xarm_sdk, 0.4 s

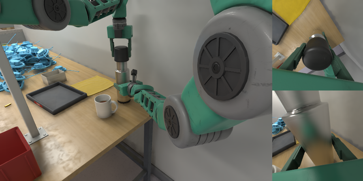R 604 -82 107, 90 39 -21, 40 -92 0, 74. L 596 -88 268, 0 0 -100, -22 -97 0, 72. Camera -188 -101 504, 87 -6 -49, -8 -100 -2
right.set_servo_cartesian([604.3, -82.3, 106.7, -179.1, -78.1, 22.5])
right.set_gripper_position(602)
left.set_servo_cartesian([596.4, -88.2, 267.7, -180.0, 0.1, -13.0])
left.set_gripper_position(588)

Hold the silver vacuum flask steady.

right.set_servo_cartesian([604.1, -82.2, 106.9, -179.2, -78.1, 22.6])
right.set_gripper_position(524)
left.set_servo_cartesian([596.3, -88.1, 262.9, -180.0, 0.1, -11.5])
left.set_gripper_position(514)
